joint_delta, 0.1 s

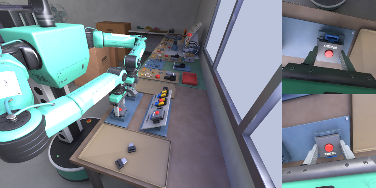R joints 81 34 -90 118 -99 89 83, 470 -93 53, 1 -1 -100, 1 -100 1, 59. L joints 83 35 -93 118 82 -87 -96, 468 97 53, 0 0 -100, -1 100 0, 59. Torso joints 566. Base. Camera 720 -558 521, -23 79 -57, 96 29 3

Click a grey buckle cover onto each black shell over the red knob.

R502500502503504503502490 L503499501503505494503490 T498 B500500500
